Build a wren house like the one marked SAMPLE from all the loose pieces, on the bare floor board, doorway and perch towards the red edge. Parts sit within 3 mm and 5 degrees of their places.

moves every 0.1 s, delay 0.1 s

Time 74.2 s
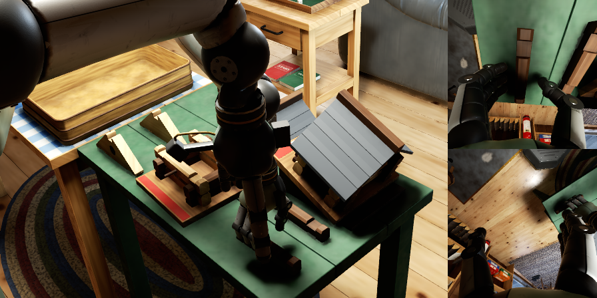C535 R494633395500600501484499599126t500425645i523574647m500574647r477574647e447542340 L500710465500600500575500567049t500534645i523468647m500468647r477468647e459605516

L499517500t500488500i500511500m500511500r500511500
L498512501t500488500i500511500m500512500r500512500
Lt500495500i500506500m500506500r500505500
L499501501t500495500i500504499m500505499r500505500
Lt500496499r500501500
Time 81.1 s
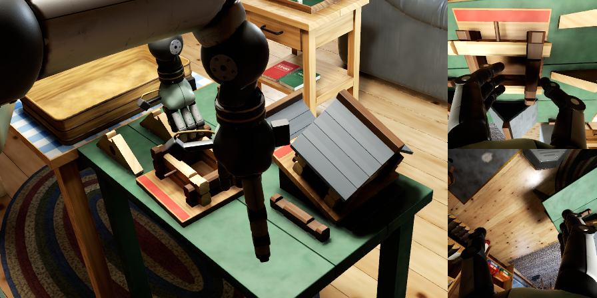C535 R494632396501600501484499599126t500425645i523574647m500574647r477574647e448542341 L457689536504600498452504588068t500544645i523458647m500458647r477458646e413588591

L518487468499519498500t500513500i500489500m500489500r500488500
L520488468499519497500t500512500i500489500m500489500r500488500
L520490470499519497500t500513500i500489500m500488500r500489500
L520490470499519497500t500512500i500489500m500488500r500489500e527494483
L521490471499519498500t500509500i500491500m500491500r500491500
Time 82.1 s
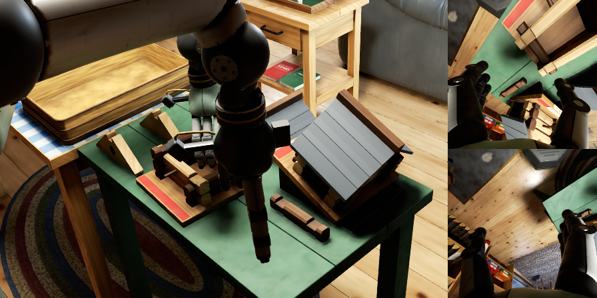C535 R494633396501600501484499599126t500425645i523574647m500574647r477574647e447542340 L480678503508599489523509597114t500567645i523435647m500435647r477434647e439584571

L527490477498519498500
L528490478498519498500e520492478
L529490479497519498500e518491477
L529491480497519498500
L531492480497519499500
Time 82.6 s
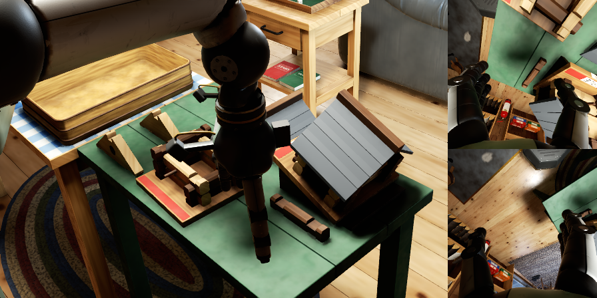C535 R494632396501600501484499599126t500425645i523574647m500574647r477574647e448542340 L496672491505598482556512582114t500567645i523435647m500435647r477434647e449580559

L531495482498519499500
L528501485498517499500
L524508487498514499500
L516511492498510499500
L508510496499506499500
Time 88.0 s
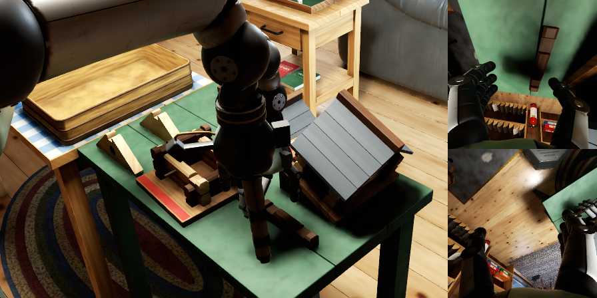C535 R494633396500600501484499599126t500425645i523574647m500574647r477574647e447542340 L506697478500598482579511561087t500555645i523450647m500450647r477450647e457593537

L505472505505500500500t500493500i500511500m500511500r500511500
L505473504505500500500t500492500i500511500m500511500r500512500
L505472505505500500500t500491500i500511500m500511500r500512500
L505471505505500501500t500491500i500511500m500511500r500512500
L504472505504501501500t500491500i500506500m500511500r500505500
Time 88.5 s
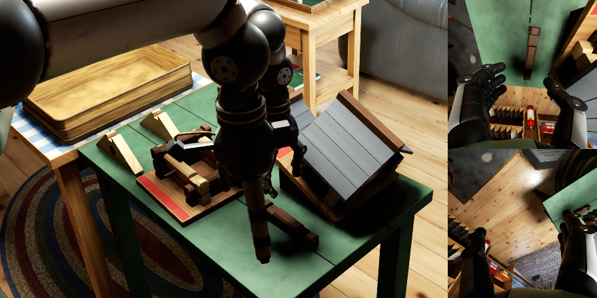C535 R494633396500600501484499599126t500425645i523574647m500574647r477574647e447542340 L509682480500600491579505561061t500545645i523467647m500466647r477468647e459583534

L504473505504501500500t500491500i500506500m500506500r500505500e502479489
Re502500502 L504475505505500500500t500490499i500505499m500504499r500504499e503481488
L503481504504500500500t500489499
L503491503503500500500t500497499i500503499m500503499
L501507503t500491498i500506499m500506499r500506499
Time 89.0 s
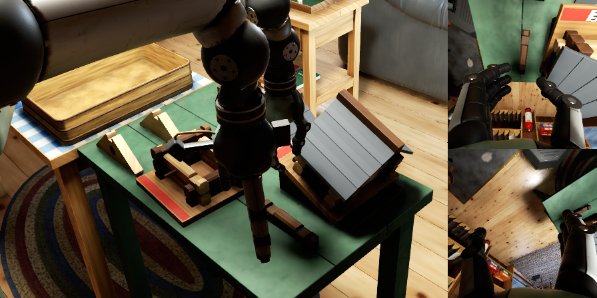C535 R494633395500600501484499599126t500425645i523574647m500574647r477574647e447542340 L512671482500600498579501561041t500532645i523473646m500473646r477473646e460575530

L500517502501500500500t500498500i500500501m500500501r500500501
L499524502501500500500i500500501m500499500r500500501
L499526501t500492499i500502500m500502500r500503500
L499525500t500499501i500499500m500499500r500499500
L498522500
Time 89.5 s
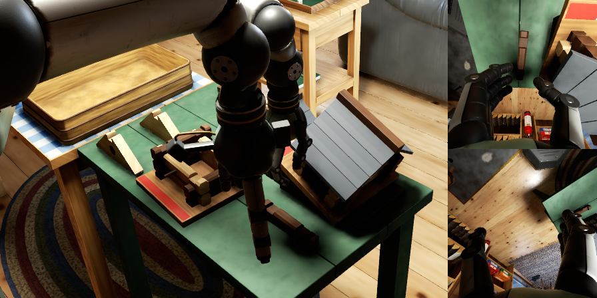C535 R494633396500600501484499599126t500425645i523574647m500574647r477574647e447542340 L512684483500600500579500561032t500526644i523476647m500476646r477476646e461583527

L498515501t500502501
L498510501
Lm500499500
L499500501
hold
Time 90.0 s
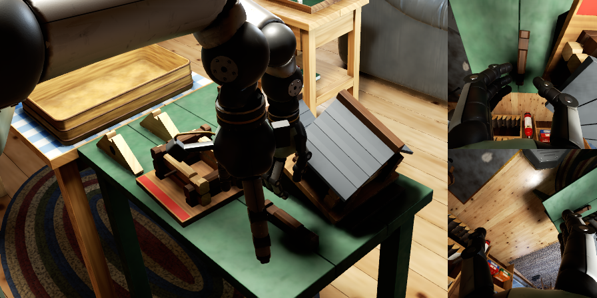C535 R494633396500600501484499599126t500425645i523574647m500574647r477574647e447542340 L512689483500600500579500561036t500528645i523474647m500474646r477474647e461586526

hold
L498507500500501500500
L498516499500502500500
L498520499
L498520500500501500500
L498522501
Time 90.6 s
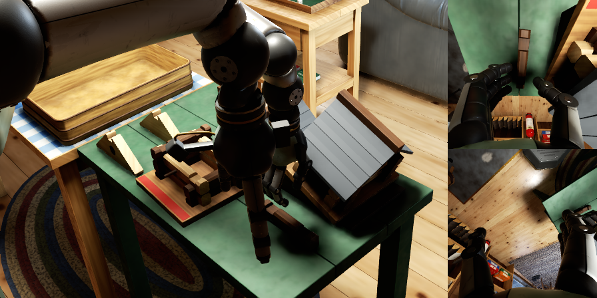C535 R494633395500600501484499599126t500425645i523574647m500574647r477574647e447542340 L512696482500600500580500559036t500528645i523474647m500474647r477474647e461591523

L498525501
L498526501
L499525500500500499500
L499520500
L498515501
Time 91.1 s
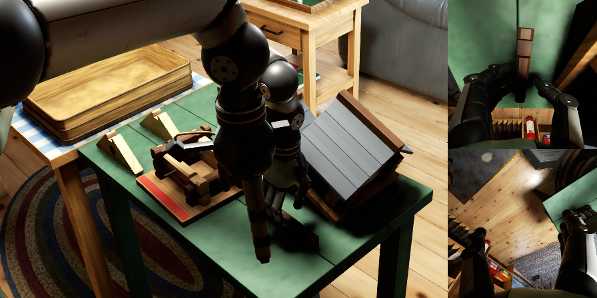C535 R494633396500600501484499599126t500425645i523574647m500574647r477574647e447542340 L512710482500600500581500559036t500528645i523474647m500474647r477474647e460600518

L499512501
L498511501
L498506501
hold
hold
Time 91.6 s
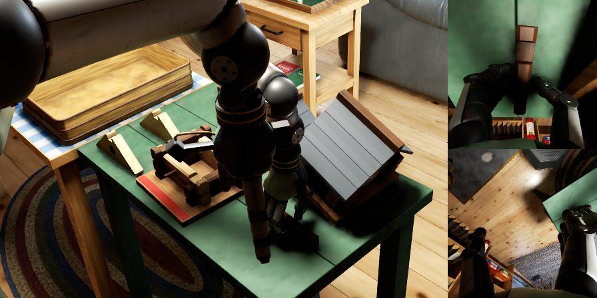C535 R494633395500600501484499599126t500425645i523574647m500574647r477574647e447542340 L512715482500600500581500559036t500528645i523474647m500474647r477474647e459604517

hold
Lt500496500i500504500m500503500r500503500
Lt500495500i500505500m500505500r500505500
L499499500t500495500i500505500
Lt500495500i500505500m500505500r500505500
Lt500495500i500504500m500505500r500505500
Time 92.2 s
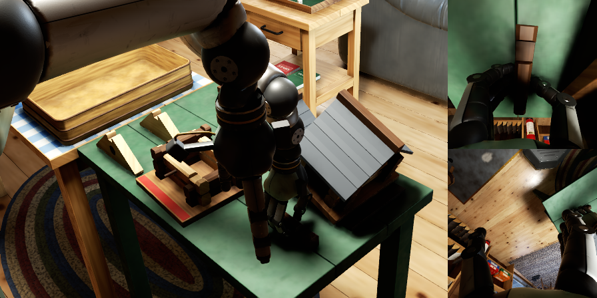C535 R494633396500600501484499599126t500425645i523574647m500574647r477574647e447542340 L512715482500600500581500559026t500523645i523479647m500479646r477479647e459604516

Lt500497500i500502500m500501500r500501500
Lt500491497i500505499m500504499r500504499
Lt500484493i500508497m500507497r500507497
Lt500485494
Li500509497m500508498r500508498
L498495501
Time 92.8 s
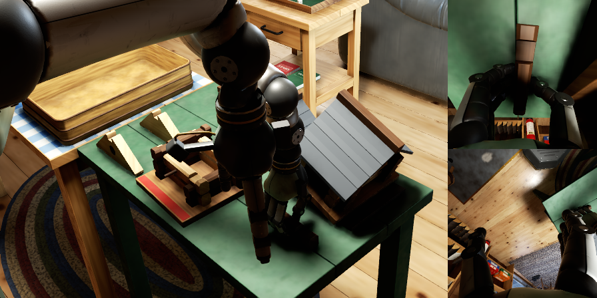C535 R494633396500600501484499599126t500425645i523574647m500574647r477574647e447542340 L512715482500600500581500559021t500520644i523481647m500481646r477481646e459604516

L498490501
L499480501
L499468501t500487496m500507498e504476508
L497459502500499500500t500488496e504473513
L495455502500497500500i500508498e503474515
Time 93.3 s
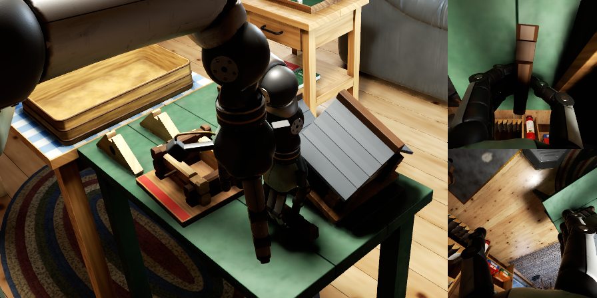C535 R494633396500600501484499599126t500425645i523574647m500574647r477574647e447542340 L512705482501600500581500559021t500520645i523481647m500481646r477481647e460594522

L491462503500494501500t500488496m500506498r500507498e499478515
L486470504500490501500i500507498r500506498e497484517
L481483504500486501500t500489496e496493517
L478491506500483500500e496500519
L476496507500482500500e493502521
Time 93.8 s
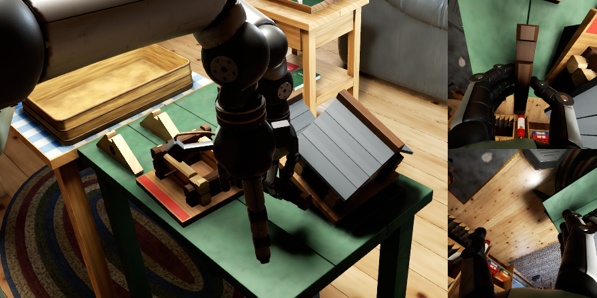C535 R494633396500600501484499599126t500425645i523574647m500574647r477574647e447542340 L506689484500600500569500573021t500520645i523481647m500481646r477481647e459587533

L476497508499481500500m500505498e494502520
L478497509499481500500e493505520
L478497511500480501500t500490496e492505519
L479497511500481501500e491504519
L481497511500481500500e491502518
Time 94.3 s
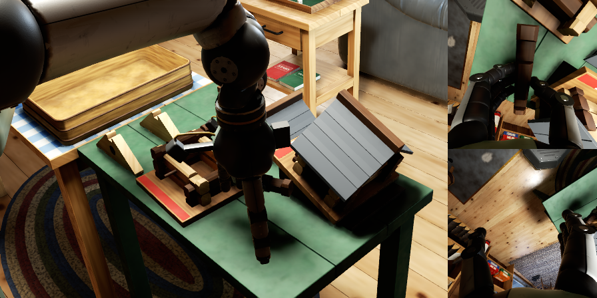C535 R494632396500600501484499599126t500425645i523574647m500574647r477574647e447542340 L495688489500600500538500592021t500520645i523481647m500481646r477481647e455588545

L480498513500481500500e491502518
L481497513500482500500t500488496m500506499e491496517
L482498515500481501500r500507498e492493515
L483498515500481501500e491497515
L484498517500481500500m500506498e488500519
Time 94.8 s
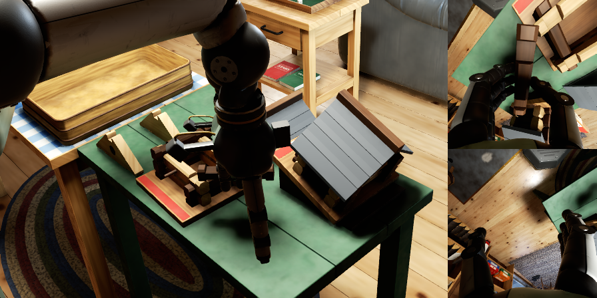C535 R494633396500600501484499599126t500425645i523574647m500574647r477574647e448542340 L485687496500600500503500600021t500520644i523481647m500481647r477481646e450587555

L484499518500481500500
L485498518500481500500
L486497519500481500500
L486499520500481500500
L487501520500481500500
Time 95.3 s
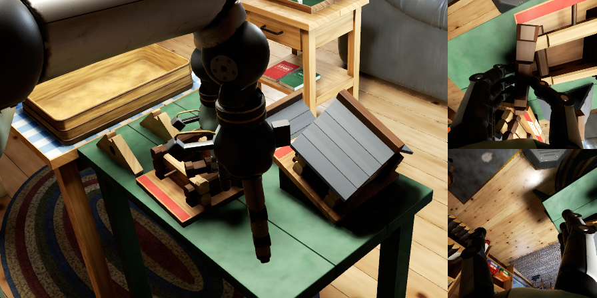C535 R494632396501600501484499599126t500425645i523574647m500574647r477574647e447543340 L478687506501600499468501595021t500520644i523481647m500481646r477481646e443588566

L489505519500482501500
L491509518500485500500
L493511514500489500500
L494510509500493500500
L497507504500496500500
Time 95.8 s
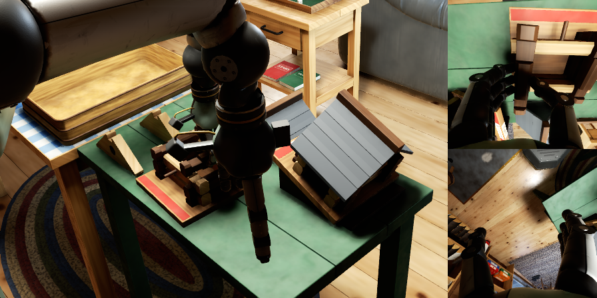C535 R494633396500600501484499599126t500425645i523574647m500574647r477574647e447543340 L474691515500600499443501582021t500520644i523481647m500481646r477481646e437592573

hold
hold
L499499500
hold
L499500500500500499500
L499503500499500498500
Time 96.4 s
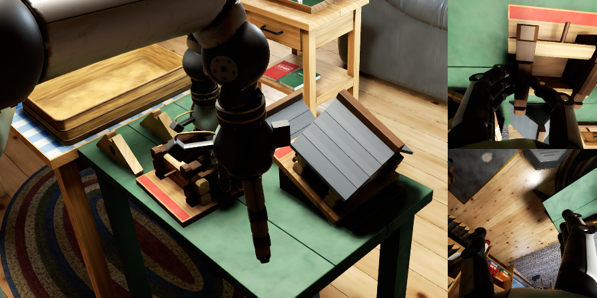C535 R494633396500600501484499599126t500425645i523574647m500574647r477574647e447543340 L474692516500600499441501581021t500520644i523481647m500481646r477481646e437592573

L499506500498500499500e498502501
L499509500e500503499
L499509500e501504498
L498508500e501505498
L499506500500500499500e500505499
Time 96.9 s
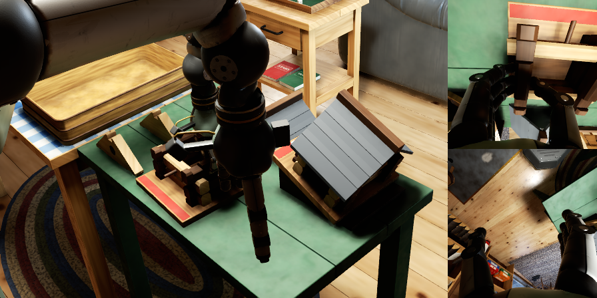C535 R494633396500600501484499599126t500425645i523574647m500574647r477574647e448542340 L474696516501600497441503581021t500520644i523481647m500481646r477481646e436594573

L499505500e501502499
L499502500e501501499
hold
hold
hold
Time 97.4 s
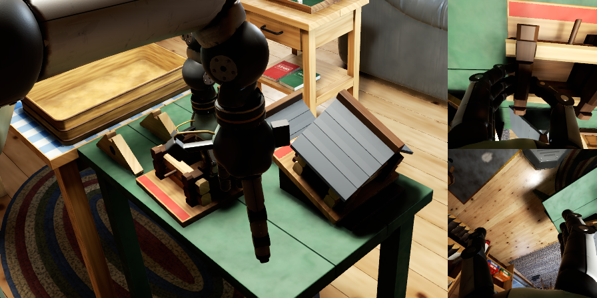C535 R494633396500600501484499599126t500425645i523574647m500574647r477574647e447542340 L474698516502600497441503581021t500520644i523481647m500481646r477481646e436595573

Lt500494498i500504499m500503499r500503499
Lt500499500i500500501m500500501r500501500
L499499500t500501500i500499500m500499500r500499500
hold
L499498500t500501500i500499500m500499500r500499500
Li500499500m500499500r500499500
L499498500t500505500i500495500m500495500r500495500
L499497501t500510500i500491500m500492500r500492500
L498492501t500512500i500489500m500489500r500489500
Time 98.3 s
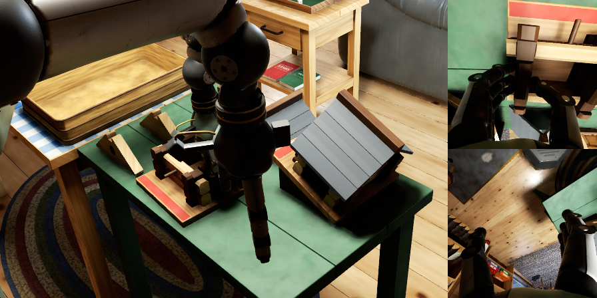C535 R494633396500600501484499599126t500425645i523574647m500574647r477574647e447542340 L474698516502600497441503581030t500525645i523477647m500477647r477477647e436594573

L497487502500501500500t500512500i500488500m500488500r500488500
L495481507500505500500t500508500r500492500
L492478513500508500500
L487481520500513500500t500502500
L483487525500516500500
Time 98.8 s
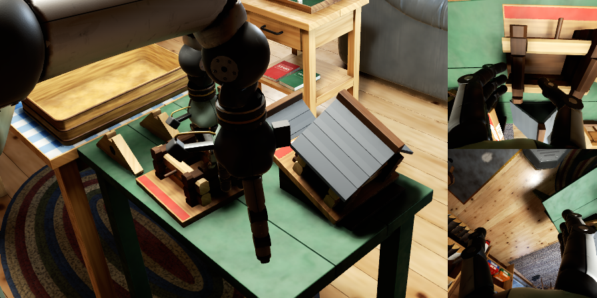C535 R494633396500600501484499599126t500425645i523574647m500574647r477574647e447542340 L472689520502600497449503586055t500537645i523464647m500464647r477465647e431589579

L481494529500518501500
L481498530500519501500
L481501529500519500500e475495515
L481501530501519500500e475495514
L481500529501519500500e473495514
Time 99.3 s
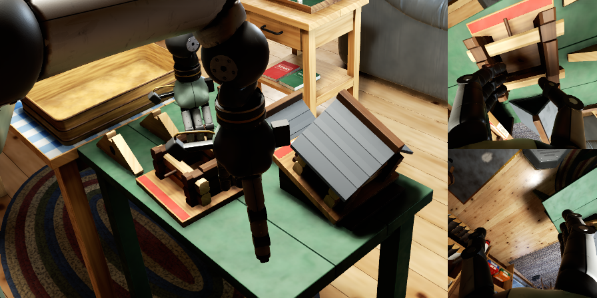C535 R494632396500600501484499599126t500425645i523574647m500574647r477574647e448542340 L463687536501600497481503598055t500537645i523464647m500464647r477465647e417586589

L481500529500519500500e473497512
L481501529500519500500
L480501529500519500500
L481500529501519500500
L481501528501519500500
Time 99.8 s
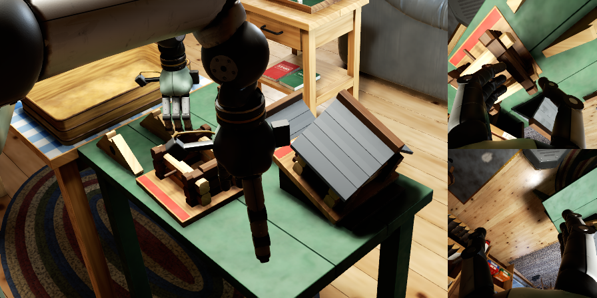C535 R494632396501600501484499599126t500425645i523574647m500574647r477574647e447542340 L453688553500600498517502599055t500537645i523464647m500464647r477465647e400585596

L481502529501519500500
L481503529500519500500
L481504529500520500500
L480505528501519500500
L480506529501519500500
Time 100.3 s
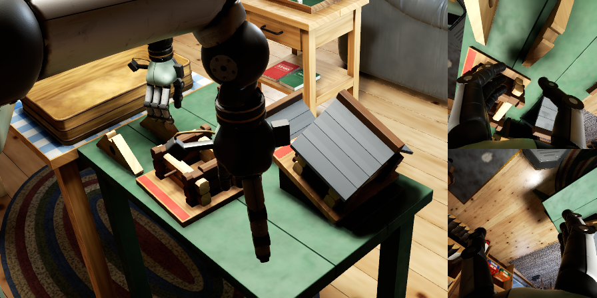C535 R494632396500600501484499599126t500425645i523574647m500574647r477574647e448542340 L444690569500600499551501586055t500537645i523464647m500464647r477465647e385585599

L481507528500519500500
L483508526500518499500
L485508522501515499500
L488507516501511500500
L494505508500506500500
